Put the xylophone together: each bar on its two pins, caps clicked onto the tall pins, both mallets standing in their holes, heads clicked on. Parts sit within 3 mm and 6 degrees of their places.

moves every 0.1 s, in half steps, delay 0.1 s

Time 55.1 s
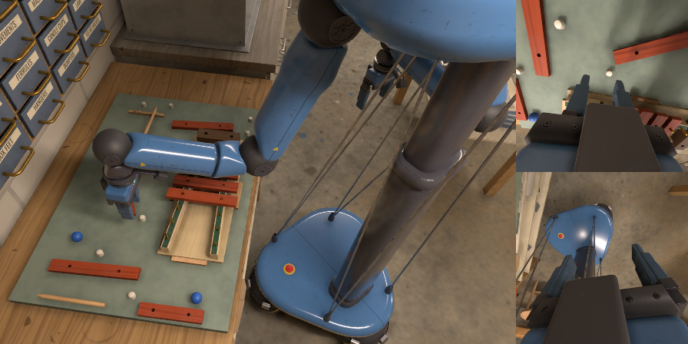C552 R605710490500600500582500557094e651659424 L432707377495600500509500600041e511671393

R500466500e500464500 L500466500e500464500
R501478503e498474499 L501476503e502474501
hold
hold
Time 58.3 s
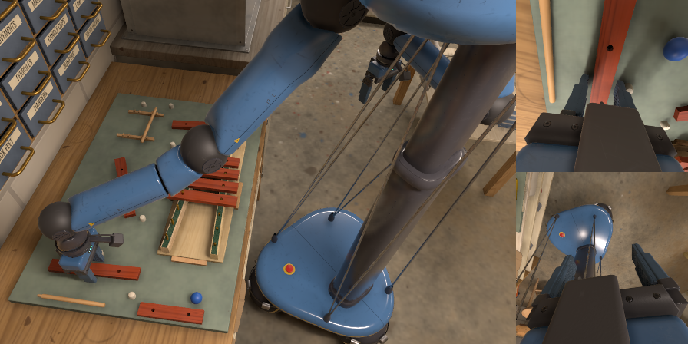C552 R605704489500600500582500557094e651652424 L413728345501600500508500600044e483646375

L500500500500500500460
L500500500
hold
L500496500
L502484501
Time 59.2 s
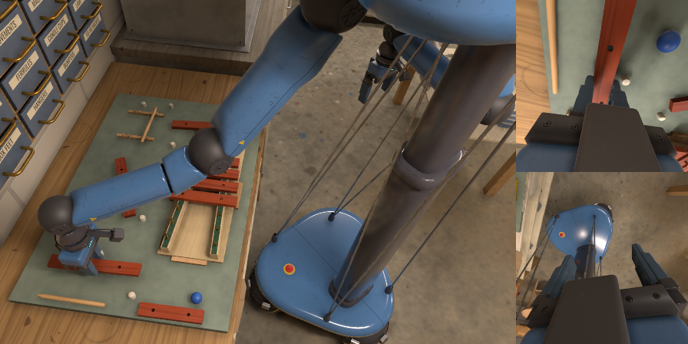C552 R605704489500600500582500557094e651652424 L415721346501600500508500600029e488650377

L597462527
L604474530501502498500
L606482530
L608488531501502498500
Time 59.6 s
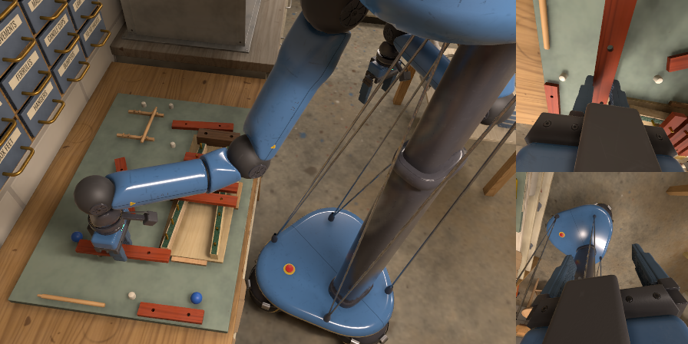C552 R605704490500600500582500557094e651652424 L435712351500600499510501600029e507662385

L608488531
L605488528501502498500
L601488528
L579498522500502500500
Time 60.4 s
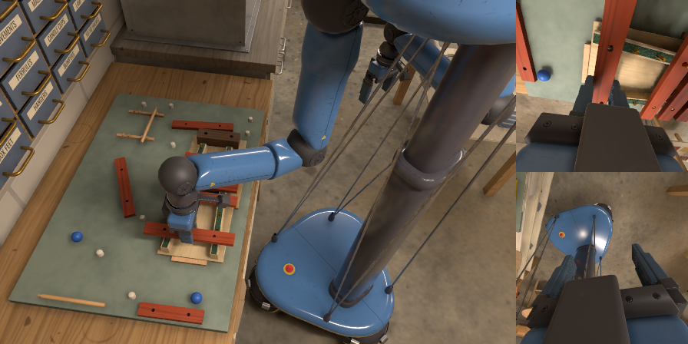C552 R605704490500600500582500557094e651652424 L470710361500600499512501599029e539668399

hold
hold
hold
L500502500
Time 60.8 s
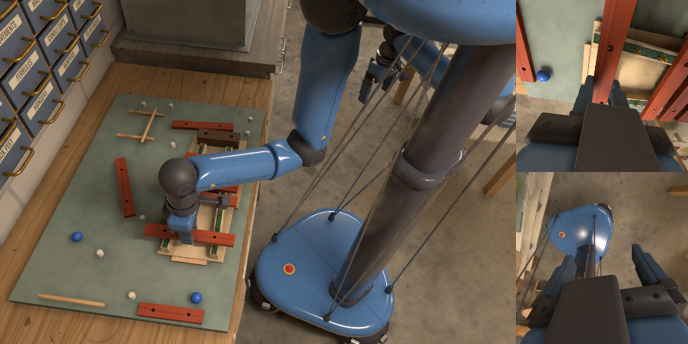C552 R605704489500600500582500557094e651652424 L470710361500600500512500599029e539668399

L500506500
L500510500
L500510500
L500508500
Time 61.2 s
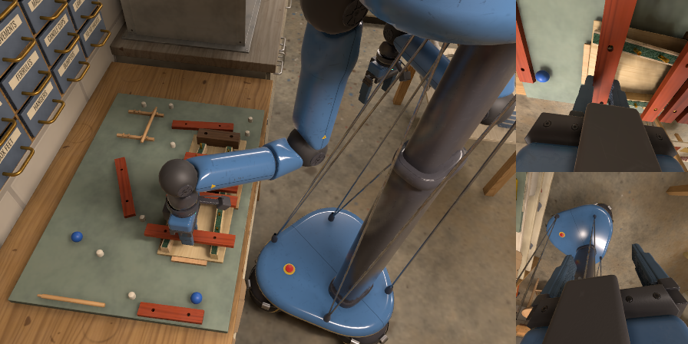C552 R605704490500600500582500557094e651652424 L470711361500600500512500599029e539668400

L500508500
L500508500
L500508500
L500510500
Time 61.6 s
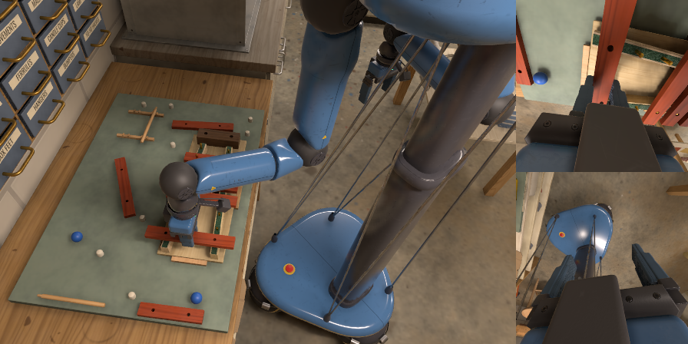C552 R605704490500600500582500557094e651652424 L470714361500600500512500599029e539668400

L500510500
L500508500
L500508500
L500508500
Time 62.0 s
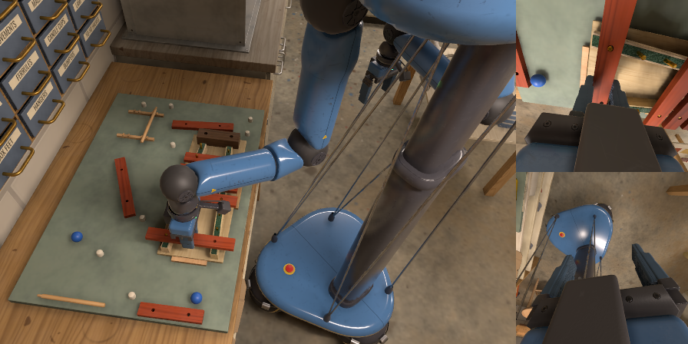C552 R605704489500600500582500557094e651652424 L470716361500600500512500599029e539668400

L500508500
L502506501
hold
L500500500
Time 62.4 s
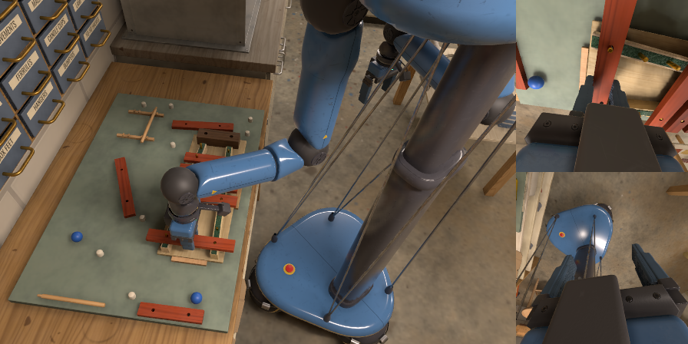C552 R605704490500600500582500557094e651652424 L470718361501600500512500599029e540668400

hold
L500500500500500500510
L500500500500500500505
hold
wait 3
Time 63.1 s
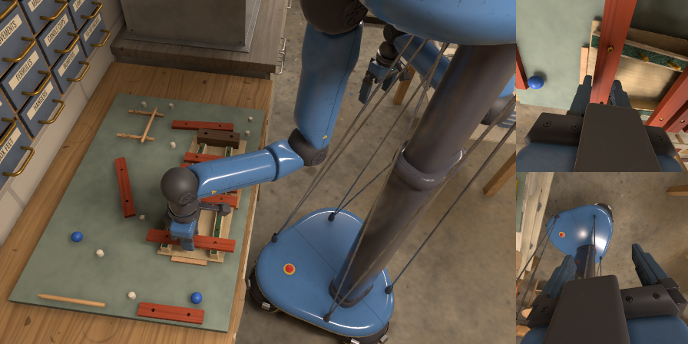C552 R605704490500600500582500557094e651652424 L470718361501600500512500599034e540668400

L502498501
L502488501
L499474502500502500500
L487458512500508500500
L471450525500516500503
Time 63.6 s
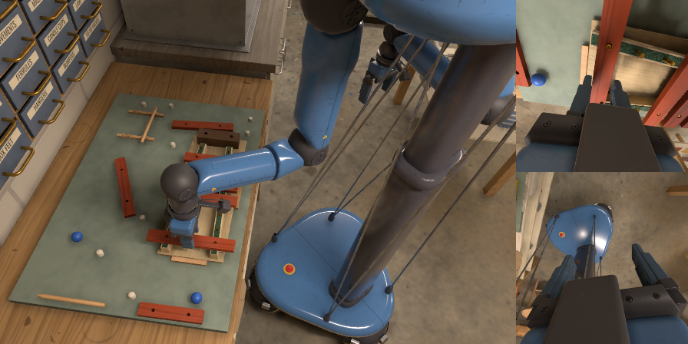C552 R605704490500600500582500557094e651652424 L470712362500600499515500599034e539668399

L450462545500528500500
L433482562502538501500
L426502568503542499500
L424514569501544498500
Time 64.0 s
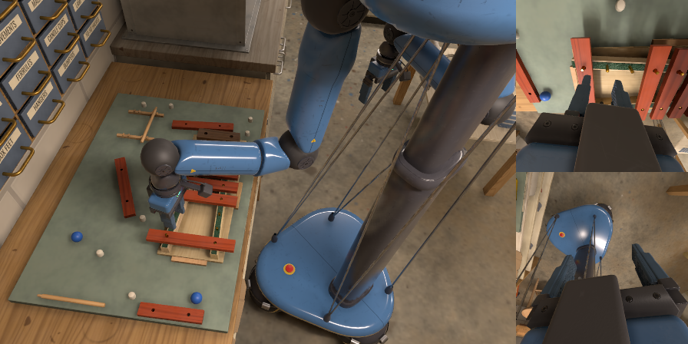C552 R605704489500600500582500557094e651652424 L459707373500600500536500593037e533668397

L423518571500544500500
L425520572502544501504
L426520570502544501500
L426520570501544503500
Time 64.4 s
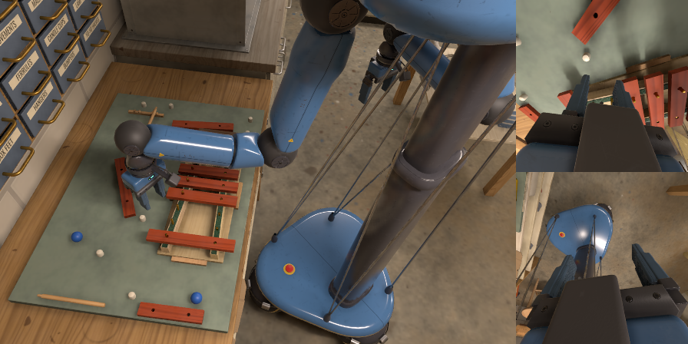C552 R605704490500600500582500557094e651652424 L442711388501600500565500576041e521666397

L426522570501542503500
L426522568502542501503
L427520566502542501500
L431520563500540500500
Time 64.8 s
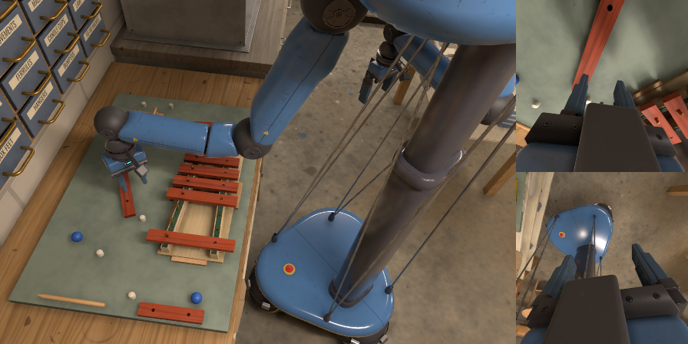C552 R605704490500600500582500557094e651652424 L426716404501600500586499551044e507663400

L450520547500530500500
L470520527502518501500
L487514510
hold
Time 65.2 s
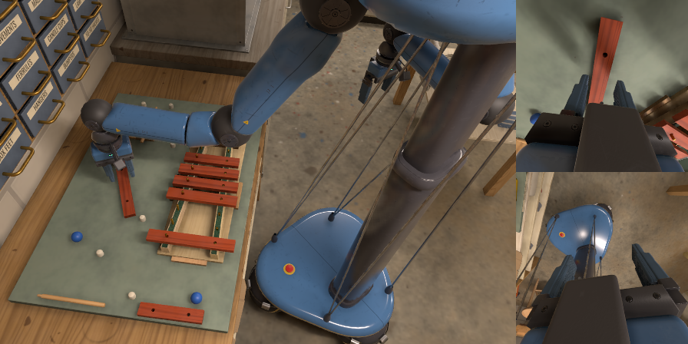C552 R605704490500600500582500557094e651652424 L416721413501600500594499534044e495657404

hold
hold
L500506500499500502500
L499516497
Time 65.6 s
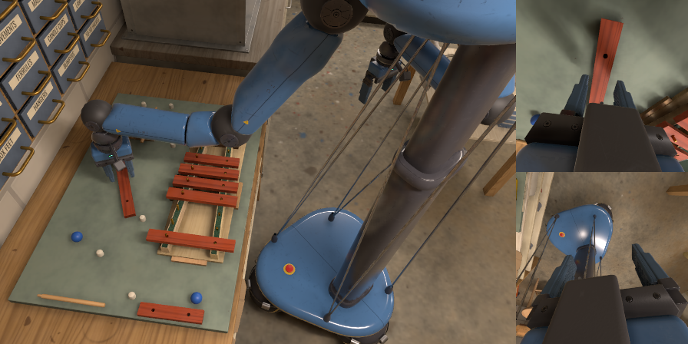C552 R605704489500600500582500557094e651652424 L416721412501600500594499534044e495657403

L499524497
L499528497
L501524498
L501516498499500502460
